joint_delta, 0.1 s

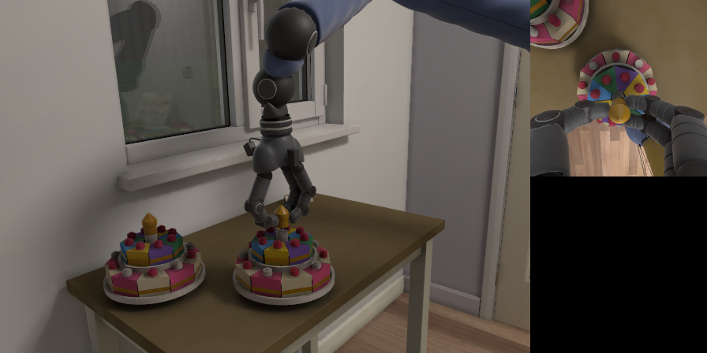R joints 117 15 -119 99 -66 22 -64, 758 2 139, -1 -4 -100, -56 -83 4, 19, tips 0 -23 158, 15 19 160, -15 18 160. Torso joints 592. Base. Camera 595 790 441, 23 -94 -25, -97 -23 -4

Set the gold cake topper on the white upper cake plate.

R498500499500501498500485t500507497i500494497m500494498 B500500500
